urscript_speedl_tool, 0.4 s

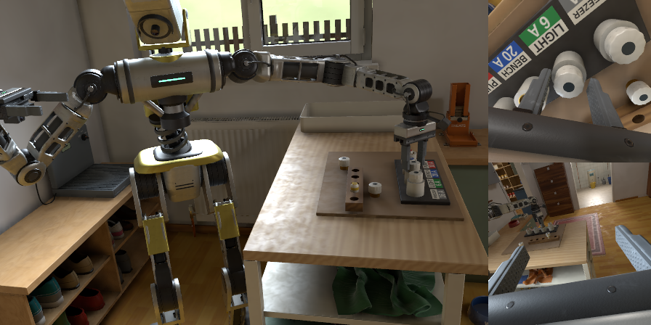R -460 211 1018, 99 7 -11, -11 1 -99, 110. L 442 515 1224, 0 100 0, -89 0 -45, 47. Base. Camera 599, -3 36 93, 100 9 0

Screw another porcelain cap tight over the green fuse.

speedl(in_tool([0.000, 0.000, 0.000, 0.00, 0.00, 0.00]), a=5) # right
rq_move(0) # right
speedl(in_tool([-0.001, 0.000, -0.001, 0.00, 0.00, -2.06]), a=5) # left
rq_move(147) # left
set_base([0.000, 0.000, 0.000])
